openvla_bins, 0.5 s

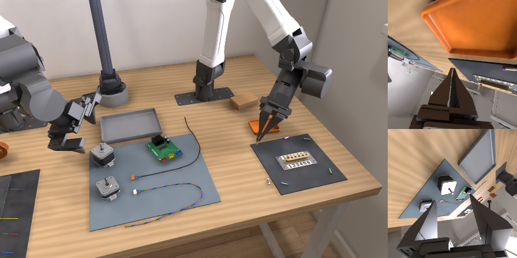R -257 17 710, 52 45 72, 19 -89 42, 75. L 178 22 809, -44 90 1, 89 43 -15, 4. Camera 1362, 0 -77 -64

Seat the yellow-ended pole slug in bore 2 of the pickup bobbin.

128 128 128 128 128 128 255 135 124 118 157 65 111 0
